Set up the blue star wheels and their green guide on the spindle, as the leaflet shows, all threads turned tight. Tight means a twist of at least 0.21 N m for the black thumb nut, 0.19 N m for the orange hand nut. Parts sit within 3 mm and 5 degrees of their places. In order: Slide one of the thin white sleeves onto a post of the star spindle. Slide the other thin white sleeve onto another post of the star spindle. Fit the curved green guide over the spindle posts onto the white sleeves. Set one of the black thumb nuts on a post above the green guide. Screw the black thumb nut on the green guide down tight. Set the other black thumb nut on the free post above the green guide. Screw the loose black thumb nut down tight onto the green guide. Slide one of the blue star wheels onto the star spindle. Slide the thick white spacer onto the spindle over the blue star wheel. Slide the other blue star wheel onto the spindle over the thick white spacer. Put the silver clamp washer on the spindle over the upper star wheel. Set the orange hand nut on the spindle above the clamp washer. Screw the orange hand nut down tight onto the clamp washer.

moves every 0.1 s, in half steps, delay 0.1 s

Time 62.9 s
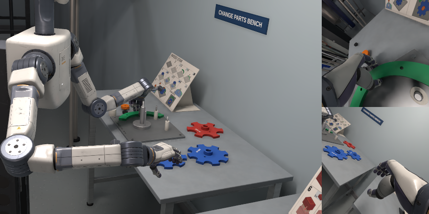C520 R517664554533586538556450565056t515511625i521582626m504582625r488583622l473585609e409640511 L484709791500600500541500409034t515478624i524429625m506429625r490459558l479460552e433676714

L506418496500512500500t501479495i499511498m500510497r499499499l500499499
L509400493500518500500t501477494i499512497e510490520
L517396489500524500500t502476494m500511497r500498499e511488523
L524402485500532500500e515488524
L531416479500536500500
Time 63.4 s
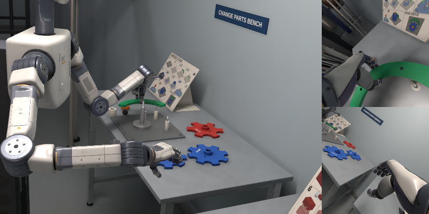C520 R517663554533586538556450565056t515511625i521582626m504582625r488583622l473585609e409639511 L486688790500600500529500404034t514478624i524429625m506429625r490458556l478458551e435674717

L531434477500538500500
L534450476500538500500
L536462476497538501500
L536474474497538501500
L536482474500538500500
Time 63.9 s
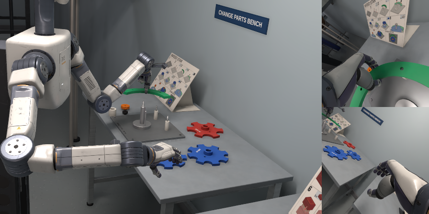C520 R517663554533586538556450565056t515511625i521582626m504582625r488583622l473585609e409640510 L496671783499600500492500400034t514478624i524430625m507429625r490457556l478458551e439672721

L537492473501538498500
L536498474498538499500t503477494m499510496
L539502473498538499500
L538506475500538500500
L536512474500538500500
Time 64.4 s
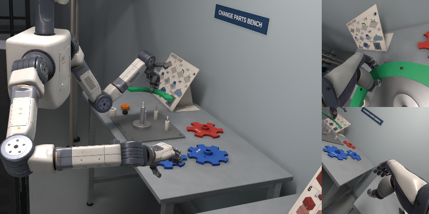C520 R517663554533586538556450565056t515511625i521582626m504582625r488583622l473585609e409640510 L505670777499600500462500408034t515478624i524430625m506429625r490457556l478458551e439672721

L536516474500538500500t502475493m500510497
L536520474499538497500
L536524474499538497500
L534528476500538500500
L534530476500538500500
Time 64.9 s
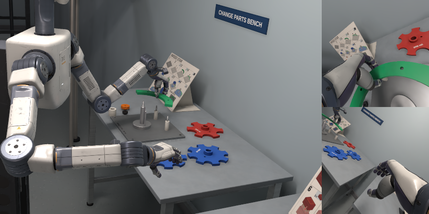C520 R517663554533586538556450565056t515511625i521582626m504582625r488583622l473585609e409640510 L515675770500600500430500429034t515478624i524429625m507429625r490457556l478458551e437672722

L531534479500536500500
L526536481500536500500
L519534488500530500500
L511528493499522497500
L506520496499514497500
